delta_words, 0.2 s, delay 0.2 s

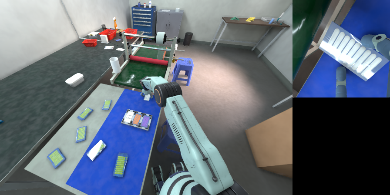R 16 739 661, 9 94 33, -25 34 -91, 113, tips 0 -112 126, 36 22 147, -35 20 146. Base. Head -7 50. Camera 734, 0 77 64, 100 0 0

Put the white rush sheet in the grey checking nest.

R left 1 down 2 tipaway 0 close 26t500500500i488494500m509494500 B500500500
